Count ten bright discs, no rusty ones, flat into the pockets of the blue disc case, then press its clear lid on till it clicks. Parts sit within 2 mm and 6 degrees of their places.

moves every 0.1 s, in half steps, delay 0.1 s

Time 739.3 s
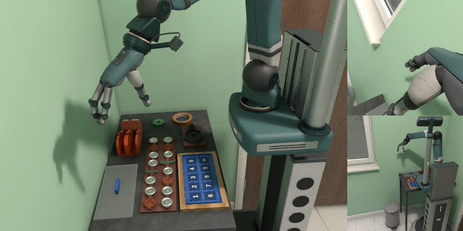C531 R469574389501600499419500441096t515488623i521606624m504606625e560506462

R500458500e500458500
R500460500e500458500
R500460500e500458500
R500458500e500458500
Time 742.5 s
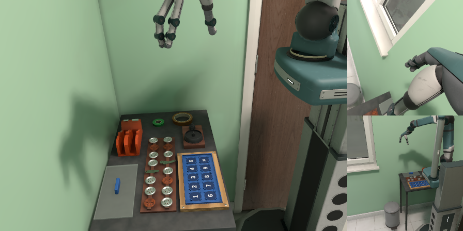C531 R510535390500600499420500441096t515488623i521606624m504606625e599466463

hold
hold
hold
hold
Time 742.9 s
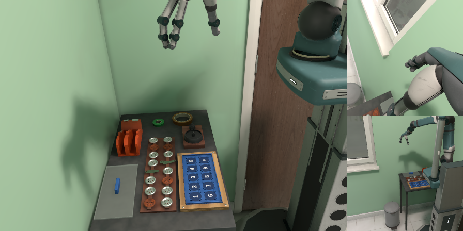C531 R509535390501600499420500441096t515488623i521606624m504606625e600466463

hold
hold
hold
hold
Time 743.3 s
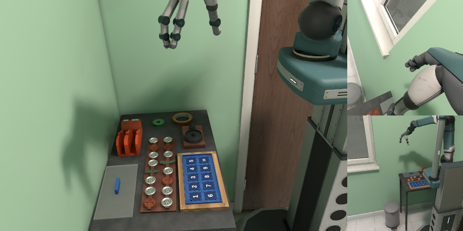C531 R510535390501600499420500441096t515488623i521606624m504606625e600466463

hold
Rm500499500
Ri498500500m500488501
Ri496500500m500457488
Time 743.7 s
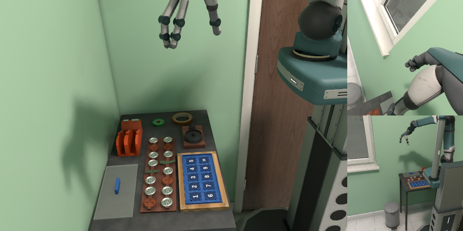C531 R510535390500600499420500441096t515488623i521606624m504606625e600466463

Ri495500500m501442464
Rm502455454
Ri498500500m502479464
Rm501495484
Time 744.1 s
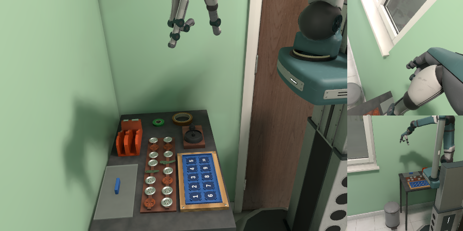C531 R510535390500600499420500441072t515488623i516604624m505547587e600466463

Rm500498493
Rm500499495
R494506501500502500500t500510501i499489501
R483522502500504500500t500512501
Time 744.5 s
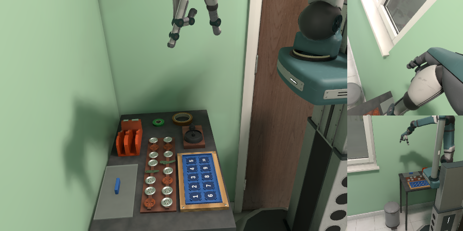C531 R510535390500600499419500441071t515488623i516605624m506544575e600466463

R470540503497508499500t500514501i500487501
R456558503497510499500t500512500i500488500
R450572505497512499500t500513500i500487500
R448582508496514500500t500513500i500488500
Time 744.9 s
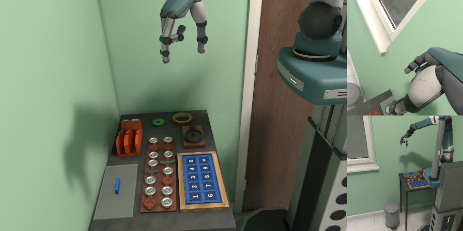C531 R503545390501600498416500446046t515504624i515588625m506543574e595467459

R449586512496514500500t500507500i500495500
R455588513496512500500t500502500i500497500
R459592516496512500500t500502500i500498500
R461594517496512500500t500507499i501490499m500500499
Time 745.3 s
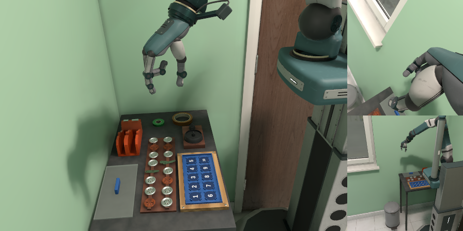C531 R492564392502600495411499454033t515513624i515579625m506543574e583471453

R465594519495512498500t500502500i500499500m500500501
R470594521495512498500t500506499i500494499m500500499
R474594523496512500500t500498500i500504500m500500501
R479596525496510500500i500503500
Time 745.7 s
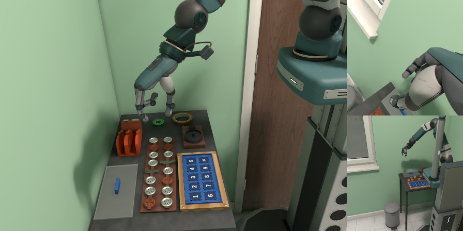C531 R485585395503600491407499463025t515518624i515574625m506543574e571477448

R484596525497510499500
R487596526497510499500
R489596526496510500500
R497598527496510500500
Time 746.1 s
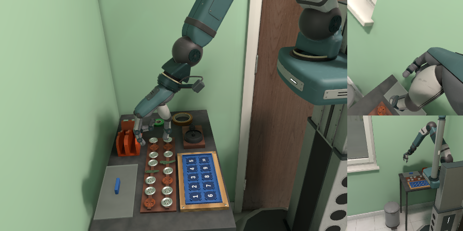C531 R482606400503599489405499470029t515516624i515578625m506543575e559485444

R502596529496510500500
R505596529496510500500
R509594529497508499500
R512594530497508499500
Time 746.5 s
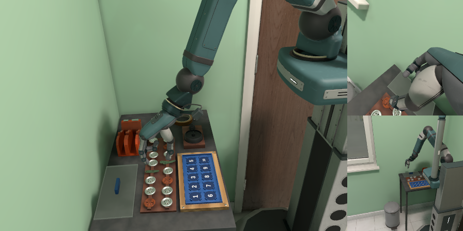C531 R483627406502599485403499477030t515516624i515578625m506543575e548497441

R514590526496508500500
R515584524498506501500
R512570518498504501500
R508552511
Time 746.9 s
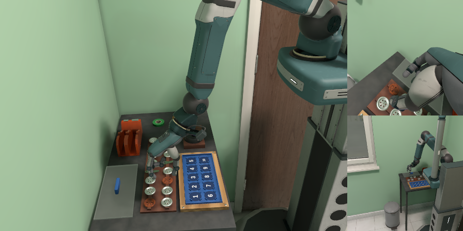C531 R486646411502599484402499482030t515516624i515578625m506543575e539510440

R506532506
hold
hold
hold
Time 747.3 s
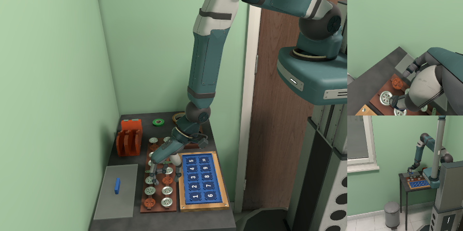C531 R487652412501599483402498483030t515516624i515578625m506543575e536516439

R500500500
R498510501
R496526502
R495544503
R494556501500502500500
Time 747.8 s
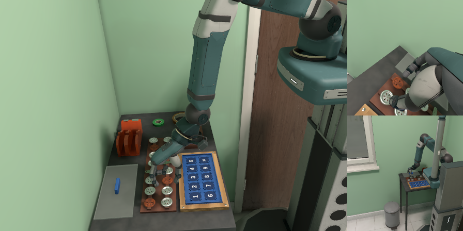C531 R486654412501599483402498483030t515516624i515578625m506543575e535519439

R496558502
R499552503
R499542503
R499532503
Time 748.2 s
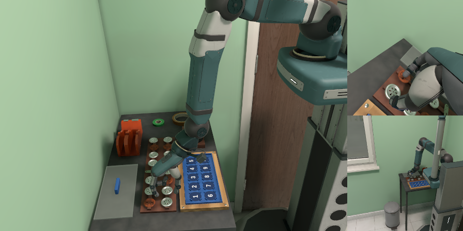C531 R486666412502599483401499483030t515516624i515578625m506543575e532530438

R500520500
hold
hold
hold
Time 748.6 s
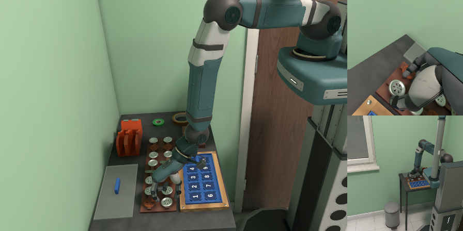C531 R486671412502599483401499483030t515516624i515578625m506543575e531534437

R499512503t500505500i500496500
R499524503
R498518501i500496500
R500506500t500504500i500496500
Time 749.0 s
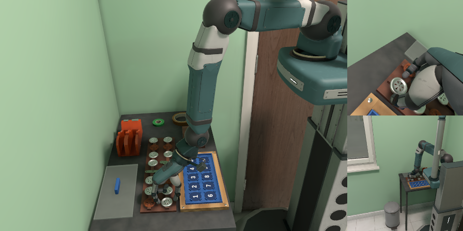C531 R485674413501599483401499483024t515520624i516575625m506543575e530537437

Ri500496500
Rt500503500i500496500
Rt500503500i500496500
Rt500501500i500499500m500500499
Rt500504499i500496499m500500497
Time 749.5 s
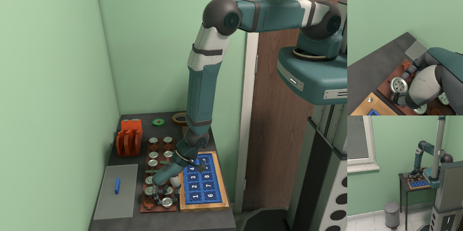C531 R485674413501599483401498483020t515522624i516571625m506543574e530538437

hold
R500498500t500505499i500495499m500500497
R500492500m500500497
R503482501m500500497
R516468505m500500497
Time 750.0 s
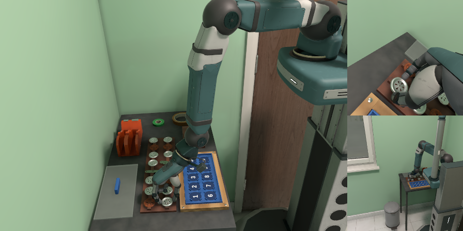C531 R485674413501599483401498483019t515523624i515570625m506544571e530537437

R532456508m500500497
R560460513500498500500
R582474517500496500500
R585498517500496500500
